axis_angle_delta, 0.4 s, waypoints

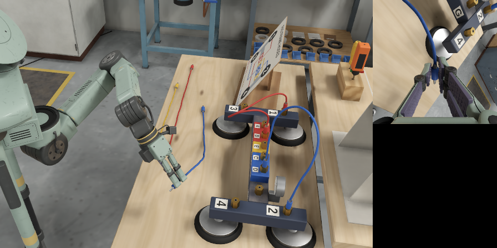R 553 -302 146, 36 -43 -82, 17 -84 52, 13. Base. Camera 208 -1067 1023, 34 70 -62, 90 -43 1

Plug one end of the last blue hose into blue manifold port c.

position: 2.5 -1.2 2.1; rotation: -0.10 -0.82 -0.56 17.1; gripper: 0.0
base: 0.0 0.0 0.0
